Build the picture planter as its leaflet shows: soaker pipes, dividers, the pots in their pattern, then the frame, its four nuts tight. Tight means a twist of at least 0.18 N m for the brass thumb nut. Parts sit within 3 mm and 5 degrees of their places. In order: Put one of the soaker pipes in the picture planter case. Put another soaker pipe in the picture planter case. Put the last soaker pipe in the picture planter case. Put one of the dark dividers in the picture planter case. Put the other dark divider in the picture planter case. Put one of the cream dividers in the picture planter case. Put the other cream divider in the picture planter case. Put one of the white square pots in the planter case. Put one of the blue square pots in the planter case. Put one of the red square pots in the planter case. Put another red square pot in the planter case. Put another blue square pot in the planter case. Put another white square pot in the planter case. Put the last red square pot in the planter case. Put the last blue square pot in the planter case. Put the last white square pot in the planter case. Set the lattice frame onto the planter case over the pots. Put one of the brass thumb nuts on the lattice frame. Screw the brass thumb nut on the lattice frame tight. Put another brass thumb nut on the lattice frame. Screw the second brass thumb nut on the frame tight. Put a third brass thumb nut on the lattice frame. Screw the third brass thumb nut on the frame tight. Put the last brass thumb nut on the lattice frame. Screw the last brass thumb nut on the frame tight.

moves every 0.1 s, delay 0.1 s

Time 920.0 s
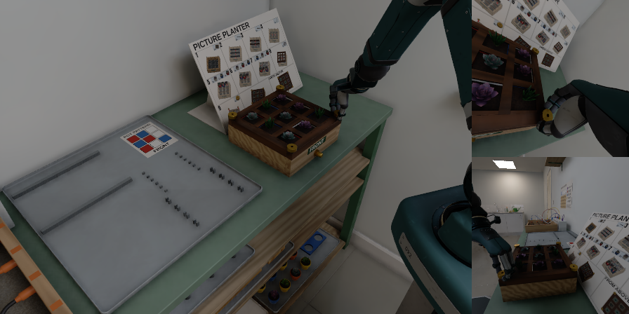C540 R576655487502600501490500599029t517526625i524569625m506569625e586532405

hold
R495500500500499500500
R489500498500498500500
R489500492500498500500
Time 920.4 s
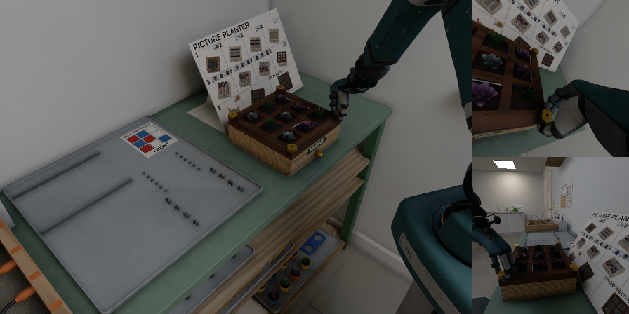C540 R575655487502600501489500599030t515525625i524569625m506569625e585532405

R493500488
R505500492500501500500
R516501498499503500500
R527501498499505500500m500494499
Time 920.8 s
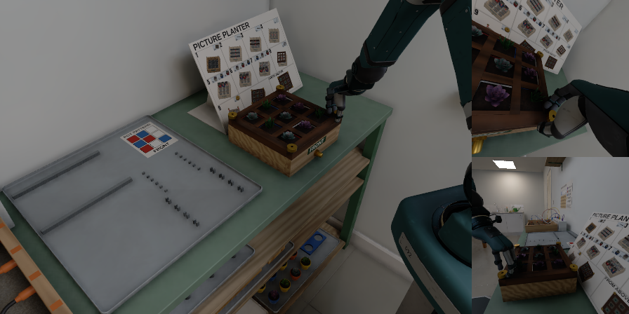C540 R573654484502600501488499599032t515525625i524569625m507575626e585531404

R531501496499506500500m499492499
R518501508i499494499m500495499
R499501523500500500500i498491499m500499500
R485501519500497500500i499497500m500501500
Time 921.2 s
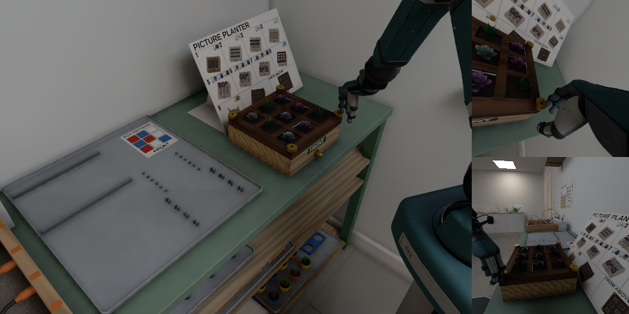C540 R582655485501600500494500600030t515524625i524571626m506568625e589531404

R479500505500496500500m500502500
R477499500500495500500i500501500
R477499502500496500500t506503500
R486500491t507506499
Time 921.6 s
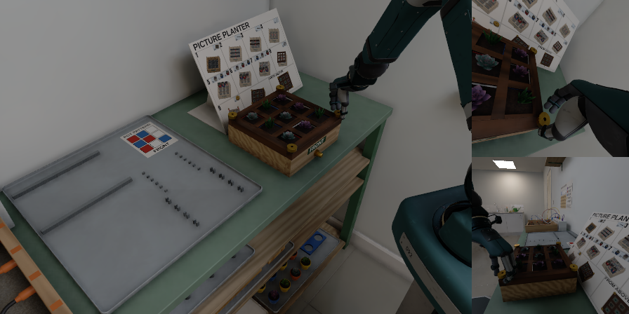C540 R574655489502600500488500599036t511518625i523569625m506569625e585534406

R499500477t506509499
R511499480501502500500t501503499
R519499494500503500500t499500500
R527502498499505500500m499494499
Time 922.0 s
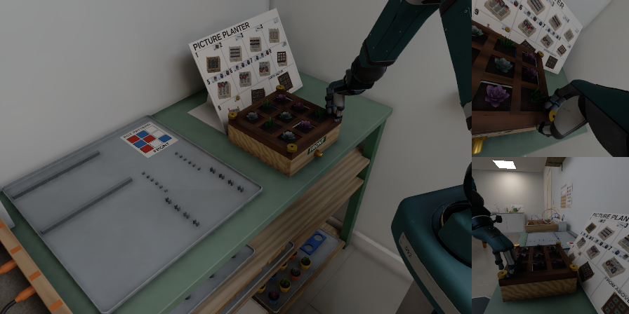C540 R573654484502600501488499599031t517525624i523569625m507575626e585531404

R531501497499506500500m499492498
R518501508
R499501523500500500500i499491499m500499500
R485501519500497500500i500497499
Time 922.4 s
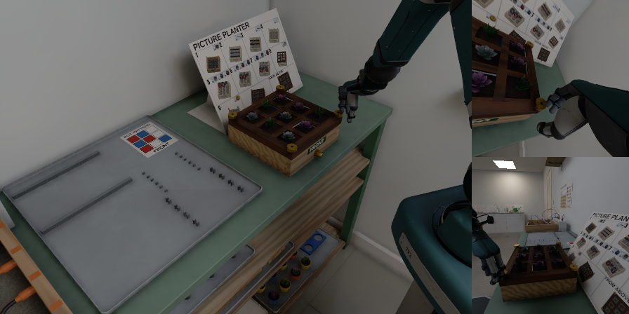C540 R582655485501600500494500600030t515525624i524571626m506568625e589531404

R480500505500496500500m500501501
R477499500500495500500i500501500m500501500
R477499502501496500500t505503500
R485500491t506506500
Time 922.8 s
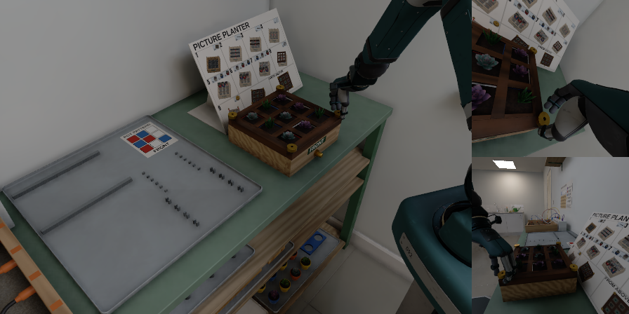C540 R575655489502600500489500599034t510519625i524568625m506569625e586534406

R499500477t505508499
R511499480500502500500t501504500
R519499495500503500500t499500500
R527501498499505500500m500494498
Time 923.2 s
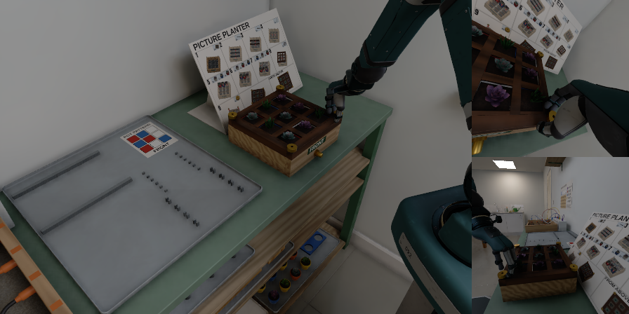C540 R573654484501600501488499599032t517525624i524569625m507575626e585531404

R531501497499506500500m499492498
R518501508m500495499
R499501523500500500500i499491499m500499500
R485501519500497500500i500497500m500501501
